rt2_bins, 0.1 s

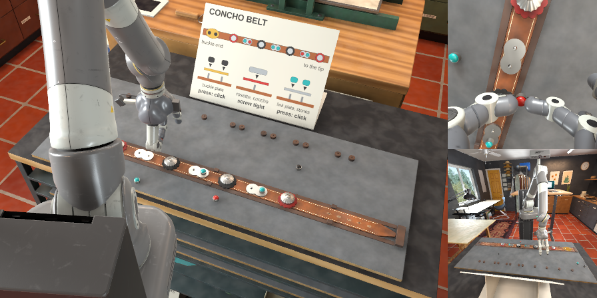R 517 5 69, 1 0 -100, 100 -7 1, 8, tips 0 -18 158, 30 96 176, 0 13 160, -30 95 176. Base. Camera -344 -231 958, 69 5 -73, 7 -100 1

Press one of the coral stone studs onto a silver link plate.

0 123 134 122 129 128 115 255 128 128 128 128 128 128 128 128 128 128 128 128 128 128 128
